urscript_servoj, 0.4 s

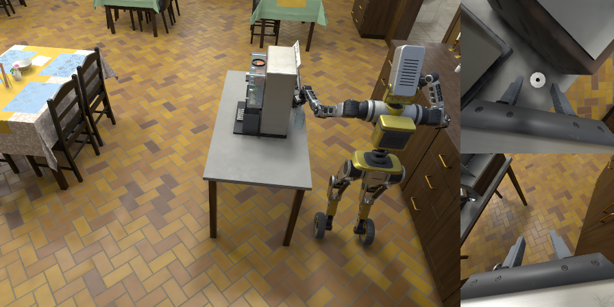R joints 46 38 -11 118 63 -104 7, 481 -214 337, 54 36 -76, 56 -83 1, 50. L joints 45 23 0 45 10 -71 16, 600 460 36, 32 19 -93, 52 -86 1, 56. Torso joints 407. Base. Camera -1553 742 1487, 72 8 -69, 13 -99 3
servoj([0.7964, 0.6593, -0.1946, 2.0610, 1.0966, -1.8145, 0.1163]) # right
rq_move(139) # right
servoj([0.7810, 0.3947, 0.0019, 0.7804, 0.1763, -1.2318, 0.2827]) # left
rq_move(124) # left
set_torso([0.407])
set_base([0.000, 0.000, 0.0000])

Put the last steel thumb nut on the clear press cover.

servoj([0.8317, 0.3838, -0.0084, 0.6301, 0.1675, -1.1281, 0.2661]) # left
